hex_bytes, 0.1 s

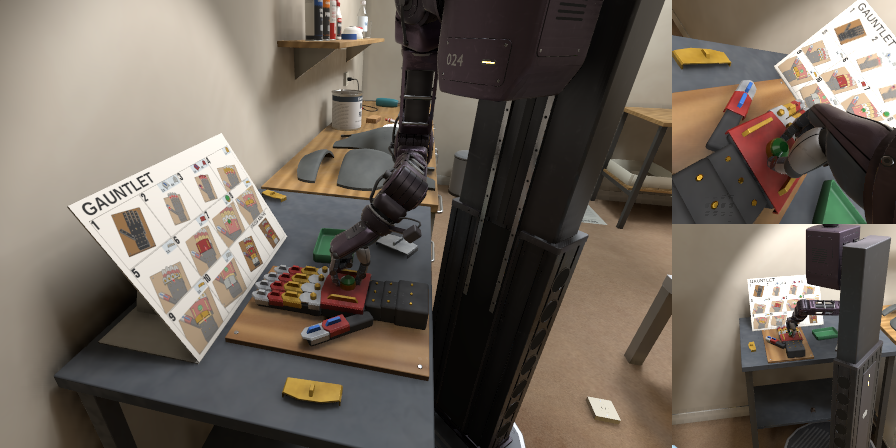R 29 413 552, 0 100 0, -99 0 -16, 13, tips 14 22 105, 13 57 105, 5 38 53, -8 36 47, -18 35 42. Base. Camera 478, 1 47 88, 100 -2 0

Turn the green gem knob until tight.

800800800800800800FFF7FE7B48197F384E81A800800800800800800800800800800800800
